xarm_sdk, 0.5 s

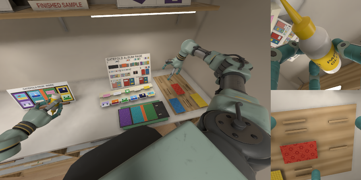R 495 -593 199, 19 10 -98, 65 -76 5, 131, tips 0 -74 146, 63 36 147, -64 37 147. L 541 206 265, 81 -51 -29, 58 78 25, 34, tips 0 35 147, 19 -9 145, -15 -12 144. Base. Head -29 49. Camera 94 -39 685, 58 -31 -75, -48 -88 0
right.set_servo_cartesian([494.8, -593.0, 198.8, 177.3, -12.3, 41.5])
right.set_gripper_position(784)
right.move_thumb(0.0, -73.6, 146.4)
right.move_index(63.5, 36.4, 146.9)
right.move_middle(-63.9, 37.0, 146.7)
left.set_servo_cartesian([541.0, 205.9, 265.5, 139.5, 67.2, 105.2])
left.set_gripper_position(203)
left.move_thumb(0.0, 35.2, 146.6)
left.move_index(18.6, -8.7, 144.7)
left.move_middle(-14.9, -12.0, 144.2)
base.move(0.0, 0.0, 0.0)
head.move(-28.5, 48.7)

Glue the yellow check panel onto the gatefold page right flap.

right.set_servo_cartesian([388.5, -693.2, 137.7, 180.7, -7.7, 15.0])
right.set_gripper_position(781)
right.move_thumb(0.0, -73.1, 146.5)
right.move_index(63.8, 36.2, 146.9)
right.move_middle(-63.8, 37.1, 146.8)
left.set_servo_cartesian([541.1, 205.8, 265.6, 139.2, 67.2, 105.0])
left.set_gripper_position(114)
left.move_thumb(0.0, 10.2, 137.5)
left.move_index(15.4, 1.4, 141.5)
left.move_middle(-9.9, 5.9, 137.5)
base.move(0.1, 0.0, 0.0)
